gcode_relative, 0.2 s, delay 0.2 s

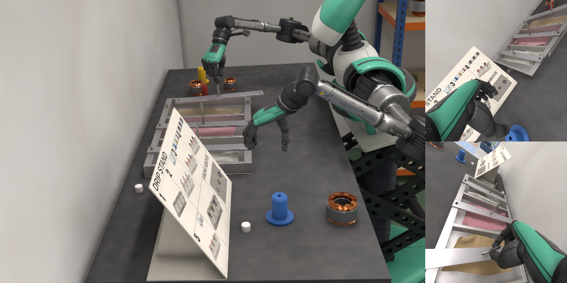R 544 -210 147, 1 0 -100, 50 86 1, 0, tips 16 39 123, 16 57 125, 7 45 63, -10 43 56, -22 42 51. L 419 432 197, 0 0 -100, -90 44 -1, 71, tips 15 -4 125, 21 -90 126, 4 -90 126, -13 -90 122, -27 -92 108. Base. Camera 539 1632 845, 2 -89 -46, -100 1 -7

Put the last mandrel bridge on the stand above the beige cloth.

T1 G91 G1 X10.0 Y0.8 Z0.1 A-0.1 B-0.3 C-0.5 S0.0
T2 G91 G1 X0.0 Y0.0 Z0.0 A0.0 B0.0 C0.0 S70.5
